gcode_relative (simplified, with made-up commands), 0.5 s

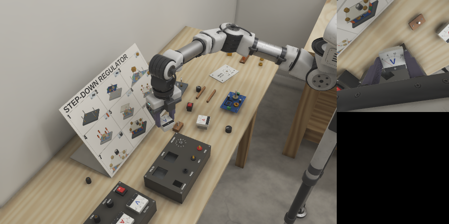R 579 486 138, 1 1 -100, -26 -97 -1, 47. Base. Camera 43 1054 930, 48 -53 -70, -76 -65 -4

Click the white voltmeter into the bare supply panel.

G91 G1 X-70.1 Y100.2 Z-2.9 A-0.5 B0.1 C18.4 S36.7
